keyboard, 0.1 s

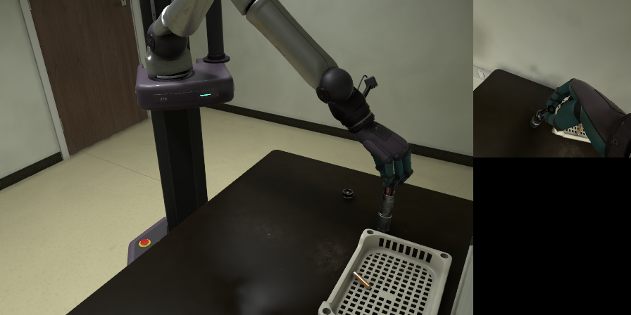R 320 474 769, 19 98 12, 72 -5 -69, 14, tips 15 31 124, 21 59 125, 4 60 126, -12 54 122, -28 56 110. Camera 626, -2 48 88, 100 4 0

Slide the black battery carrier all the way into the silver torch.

> x14
